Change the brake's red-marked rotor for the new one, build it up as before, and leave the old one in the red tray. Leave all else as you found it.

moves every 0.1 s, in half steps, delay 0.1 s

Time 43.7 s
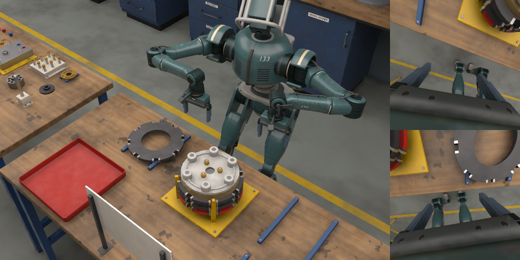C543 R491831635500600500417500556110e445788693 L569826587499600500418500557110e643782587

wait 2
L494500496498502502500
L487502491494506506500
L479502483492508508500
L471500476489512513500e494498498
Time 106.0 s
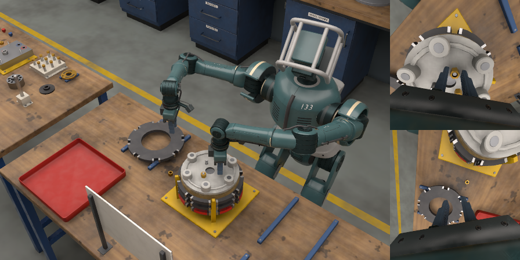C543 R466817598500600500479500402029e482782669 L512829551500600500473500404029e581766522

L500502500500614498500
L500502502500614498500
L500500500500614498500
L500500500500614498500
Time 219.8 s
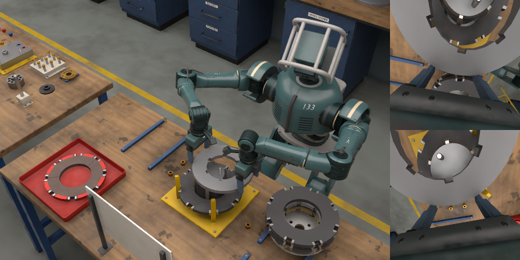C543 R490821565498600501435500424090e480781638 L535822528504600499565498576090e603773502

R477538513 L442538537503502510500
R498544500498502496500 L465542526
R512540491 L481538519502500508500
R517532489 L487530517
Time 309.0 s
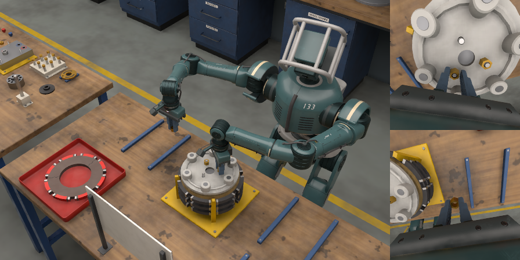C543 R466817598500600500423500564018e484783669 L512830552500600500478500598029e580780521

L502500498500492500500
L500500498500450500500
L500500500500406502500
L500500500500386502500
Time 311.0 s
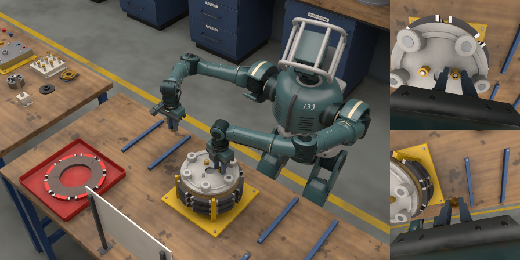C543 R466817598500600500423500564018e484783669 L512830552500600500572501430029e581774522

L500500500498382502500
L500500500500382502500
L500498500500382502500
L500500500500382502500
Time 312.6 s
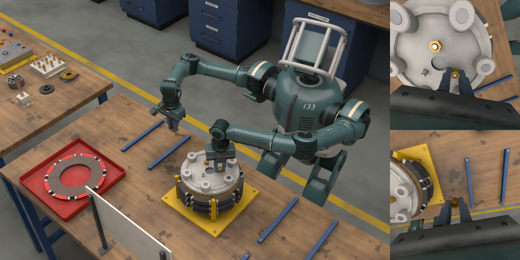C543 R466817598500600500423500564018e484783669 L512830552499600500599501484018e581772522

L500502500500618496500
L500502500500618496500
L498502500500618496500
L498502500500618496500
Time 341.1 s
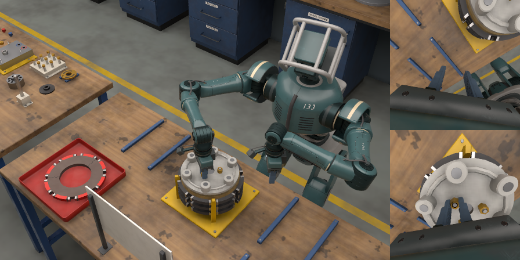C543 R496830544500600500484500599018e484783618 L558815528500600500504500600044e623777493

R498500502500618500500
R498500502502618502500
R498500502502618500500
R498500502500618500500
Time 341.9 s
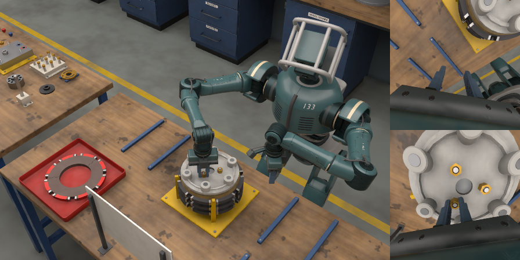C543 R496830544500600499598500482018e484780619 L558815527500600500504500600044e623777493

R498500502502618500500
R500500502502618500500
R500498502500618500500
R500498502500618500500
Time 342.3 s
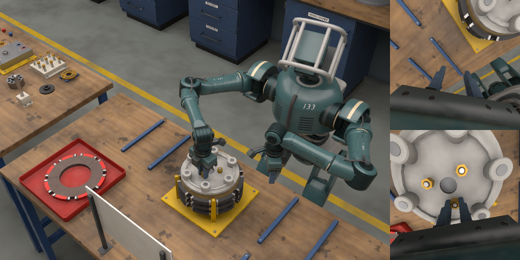C543 R496830544500600500557500418018e484780619 L558815527500600500504500600044e623777493

R500498502502618500500
R500498502500618500500
R500498502500618500500e502488498
R500498500500610500511
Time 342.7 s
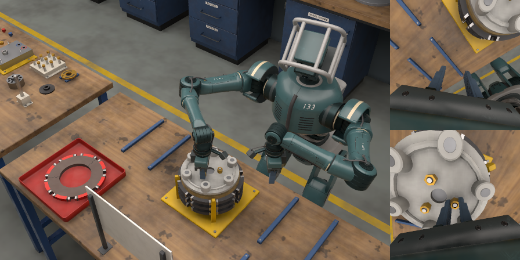C543 R496830544500600500462500408018e484778619 L558815527500600500504500600044e623777493

R500498500500570500500
hold
hold
R500500500500492500500
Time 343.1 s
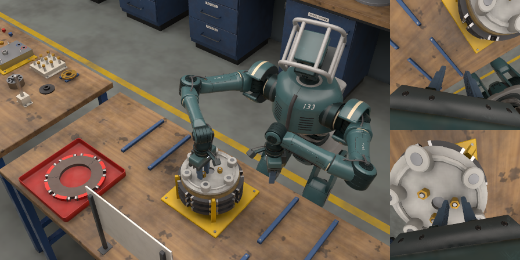C543 R496830544500600500435500424029e484777619 L558815528500600500504500600044e623777493

R500500500500450500500
R500500500500406500500
R500500500500386500500
R500502500500382500500
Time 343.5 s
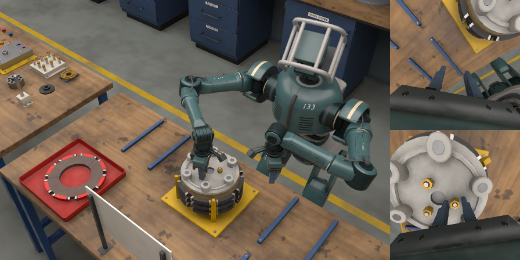C543 R496830544500600500488500401029e484779619 L558815528500600500504500600044e623777493

R500502500500382500500
R500500500500382500500
R500500500500382500500
R500500500500382500500e500500500
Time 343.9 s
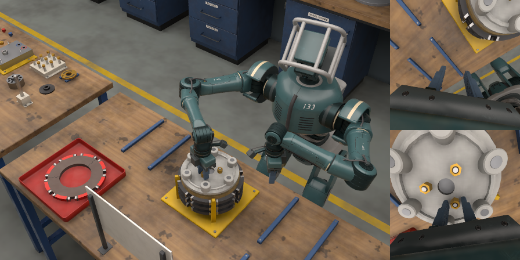C543 R496830544500600500562500422029e484780619 L558815528500600500504500600044e623777493

R500500500500382500500
R500500500500382500500
R500500500500382500500
R500500500500382500500
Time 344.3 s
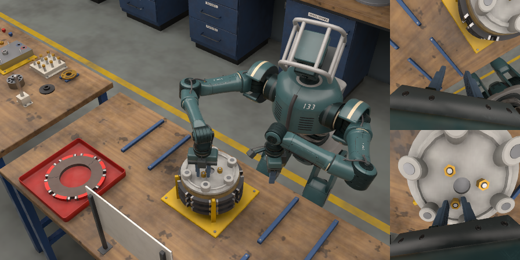C543 R496830544500600500599500510029e484781619 L558815528500600500504500600044e623777493

R502500500500382500500
R502500500500382500500
R500500500500382500500
R498500500500382500500
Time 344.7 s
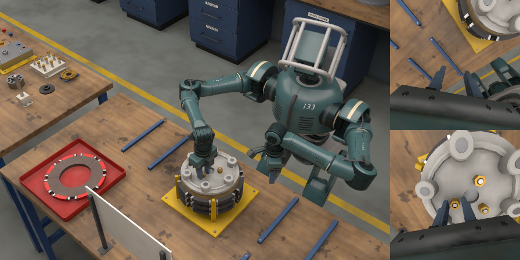C543 R496830544500600500554500584029e484783618 L558815528500600500504500600044e623777493

R498500500500382500500e500498500
R500500500500382500500
R500500500500382500500
R500500502502382500500
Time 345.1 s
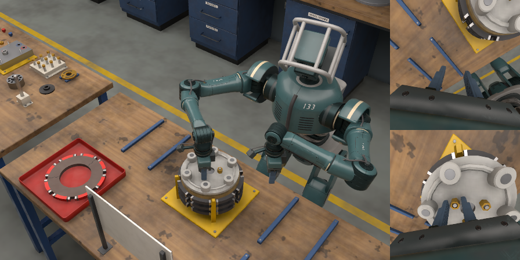C543 R496830544500600499468500595029e484783619 L558815528500600500504500600044e623777493

R500500500502382500500
R500500500500382498500
R500500500500382498500
R500500500500390500471
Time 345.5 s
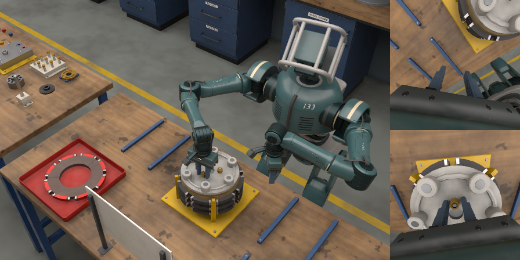C543 R496830544500600500406500534029e484784618 L558815528500600500504500600044e623777493

R502500500500430500500
hold
hold
hold
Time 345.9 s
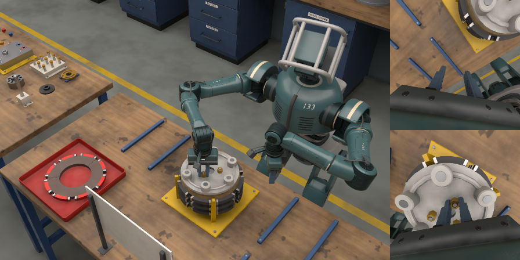C543 R496830544500600500400500504018e484785618 L558815528500600500504500600044e623777493

hold
R498500500500550500500e500492502
R498500500500600500500
R498500500500616502500
R498500500500618502500
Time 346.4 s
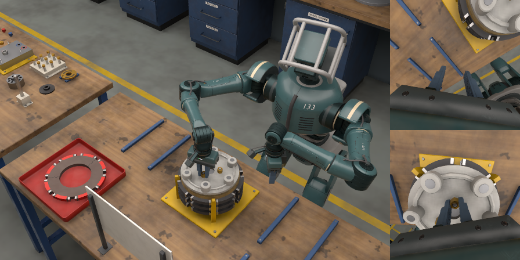C543 R496830544500600500419500559018e484784618 L558815528500600500504500600044e623777493

R498500500500618500500
R498500500500618500500
R498500500500620502500
R498500500500620502500e500492502
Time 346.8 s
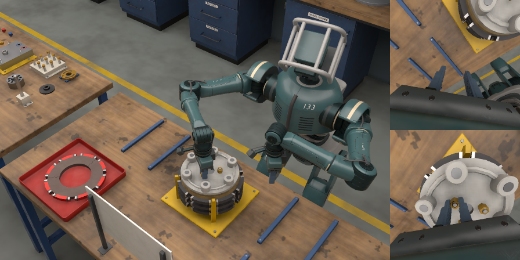C543 R496830544500600500496500600018e484783618 L558815527500600500504500600044e623777493

R498500502500618500500
R498500502500618500500
R498500502502618500500
R498500502502618500500e502488498
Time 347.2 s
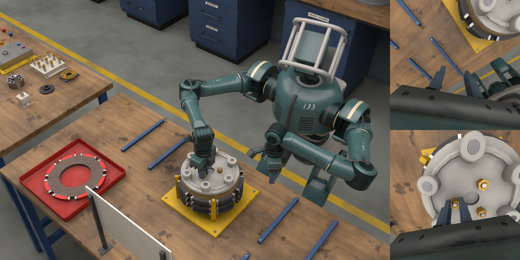C543 R496830544500600500575500566018e484782618 L558815527500600500504500600044e623777493

R498500502500618500500
R498500502502618500500
R498500502502618500500
R498500502502618500500
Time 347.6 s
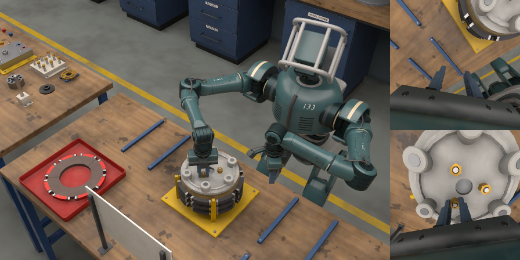C543 R496830544500600500598500483018e484781619 L558815528500600500504500600044e623777493

R498500502502618500500
R500500502500618500500
R500500502500618500500
R500500502502618500500
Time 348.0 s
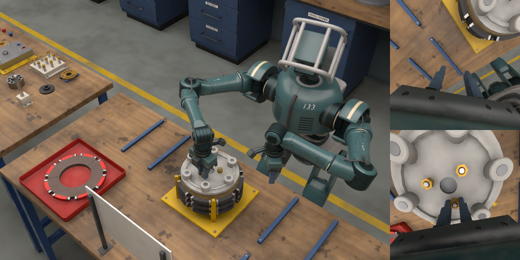C543 R496830544500600499548500412018e484780619 L558815527500600500504500600044e623777493

R500500502502618500500e502488500
R500500502500620500500
R500500502500618500500
R500500502500610500511
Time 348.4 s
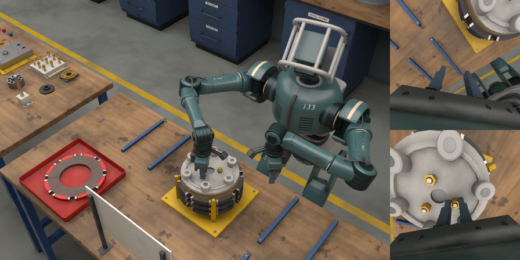C543 R496830544500600500461500408018e484778619 L558815527500600500504500600044e623777493

R500500500500568500500
R500498500500524500500
hold
R500500500500492500500
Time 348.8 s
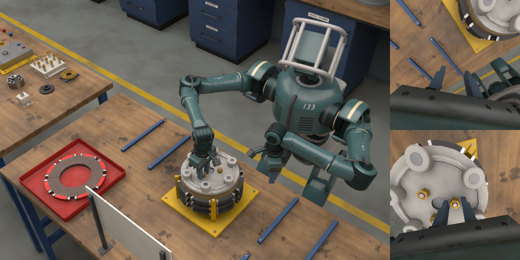C543 R496830545500600500435500424029e484778619 L558815528500600500504500600044e623777493

R500500500500452500500
R500500500500408500500
R500500500500388500500
R500502500500386500500
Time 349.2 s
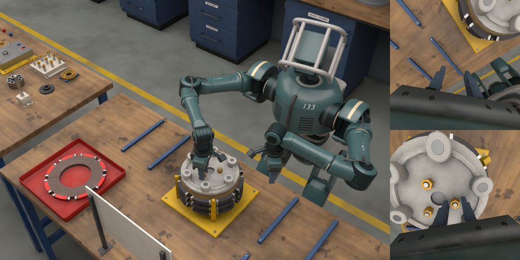C543 R496830544500600500487500401029e484779619 L558815528500600500504500600044e623777493

R500500500500386500500
R500500500500386500500e500498500
R500500500500386500500
R500500500500386500500
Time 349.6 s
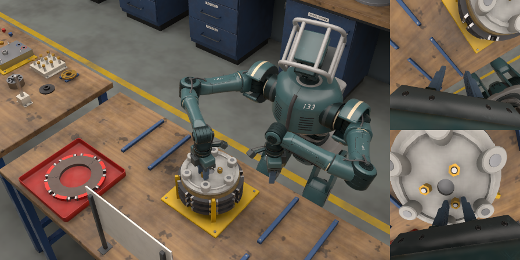C543 R496830544500600500558500419029e484780619 L558815528500600500504500600044e623777493

R500500500500386500500
R500500500500386500500
R500500500500386500500
R500500500500386500500
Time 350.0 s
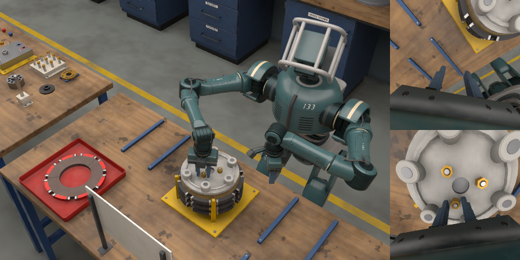C543 R496830544500600500600500503029e484781619 L558815528500600500504500600044e623777493

R500500500500386500500
R500500500500386500500
R500500500500386500500
R500500500502386500500
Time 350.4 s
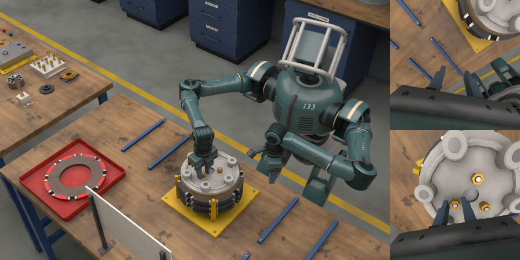C543 R496830544500600500571500571029e484782619 L558815528500600500504500600044e623777493

R500500500502386500500e502498496
R500500500500386498500
R500500500500386498500
R500500500500394500471
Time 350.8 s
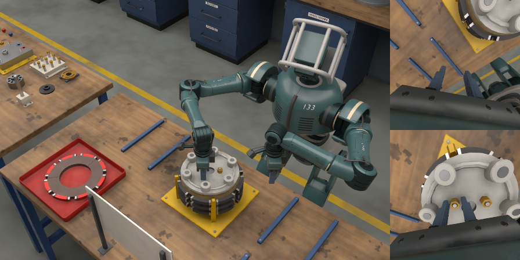C543 R496830545500600500481500598029e484783618 L558815528500600500504500600044e623777493

R500500498500434500500
hold
hold
R500500502500500500500
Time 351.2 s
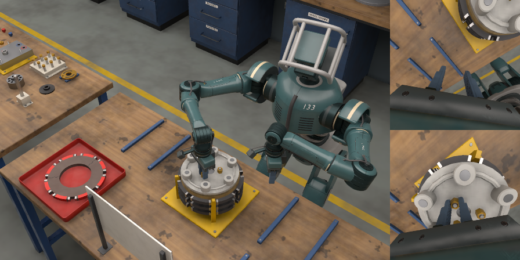C543 R496830544500600500453500588018e484784618 L558815527500600500504500600044e623777493

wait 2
R500500502500546500500
R500502502500592500500
R500502502500608500500e500492500
R500502502500610500500
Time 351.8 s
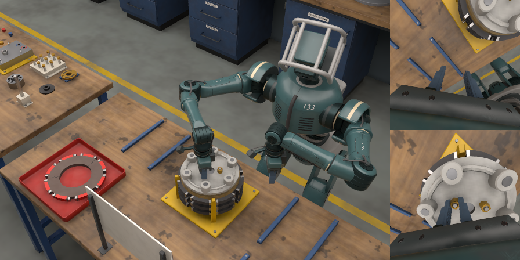C543 R496830544500600500505500600018e484783618 L558815528500600500504500600044e623777493

R500500502500610502500
R500500502500608502500
R500500500500608500500
R500500500500608500500
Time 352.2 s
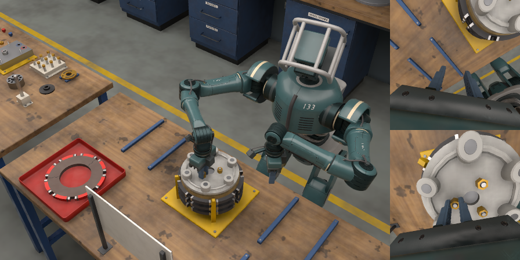C543 R496830544500600500570500571018e484782619 L558815528500600500504500600044e623777493

R500500500500608500500
R500500500502608500500e502488498
R500500500502608500500
R498500500500610500500
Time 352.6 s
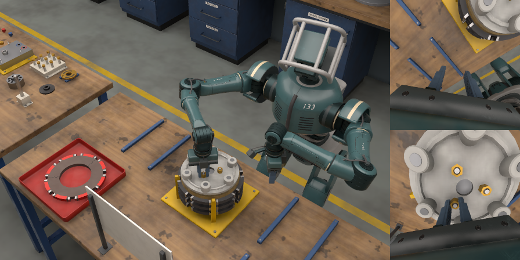C543 R496830544500600500599500487018e484781619 L558815528500600500504501600044e623777493

R498500500500610500500
R498500500502608500500
R498500500502608500500
R498500500500608500500
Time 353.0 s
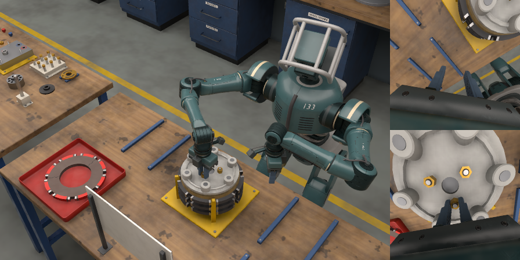C543 R496830544500600500558500418018e484780619 L558815528500600500504501600044e623777493

R498500500500608500500
R498500500502610500500
R498500500502610500500e502488500
R498500502500606500500
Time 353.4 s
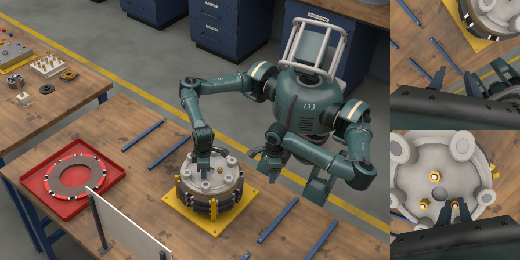C543 R496830544500600500489500401018e484780619 L558815528500600500504500600044e623777493

R498500502500592500500
R498500502502580500500
R498500502502574500500
R498500502500568500500
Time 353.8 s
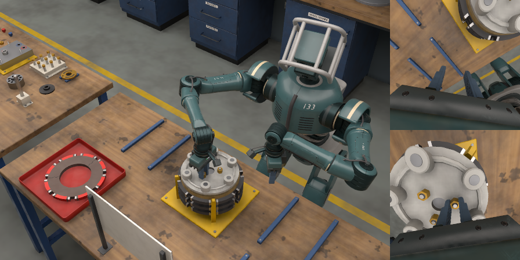C543 R496830544500600500426500433019e484778619 L558815527500600500504500600044e623777493

R498500502500546500500
R500500500
hold
hold
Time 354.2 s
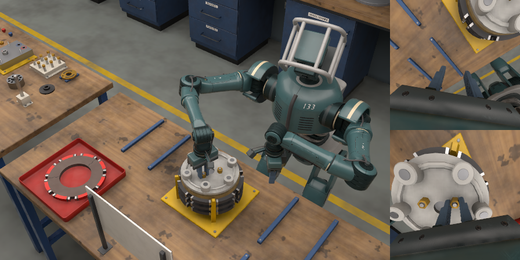C543 R496830545500600500414500448020e484778619 L558815528500600500504500600044e623777493

R500500498500502500510
R500500498500502500509
hold
hold
R500488502
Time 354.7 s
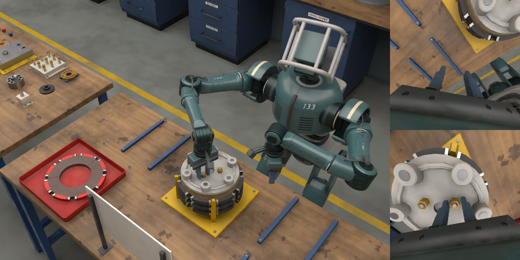C543 R496830544500600500414500449029e484778619 L558815528500600500504500600044e623777493

R500466502
R498450508
R493446518
R482456541500500500515
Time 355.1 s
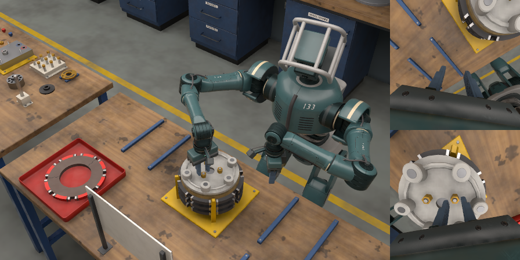C543 R496824545500600500414500449029e485775620 L558815528500600500504500600044e623777493

R472476566
R465490584
R461494592
R459494594e493504595
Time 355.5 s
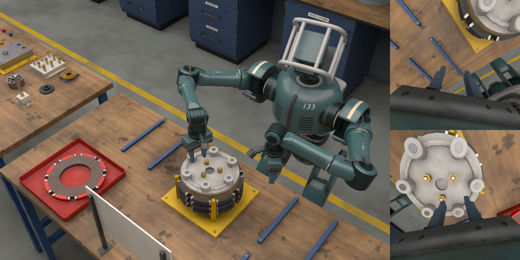C543 R490817558500600499414500449044e482774633 L558815528500600500504500600044e623777493

R459494594
R461494596
R461494596
R461494594
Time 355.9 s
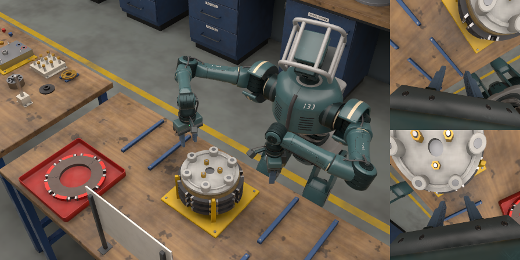C543 R481816579500600499414500449044e481776654 L558815528500600500504500600044e623777493

R461494592
R464494582
R473496562
R484498537
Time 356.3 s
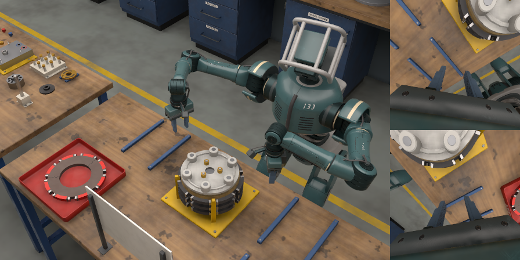C543 R472815601500600499414500449044e486781673 L558815528500600500504500600044e623777493

R495498514
hold
R500500500
hold
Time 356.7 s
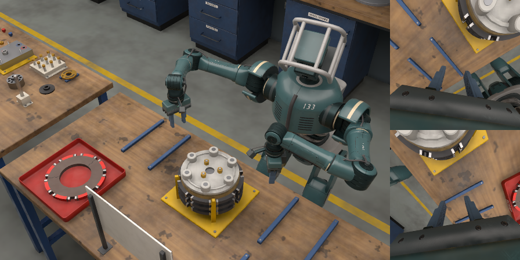C543 R471814604500600499414500449044e487781675 L558815528500600500504500600044e623777493

hold
hold
hold
hold
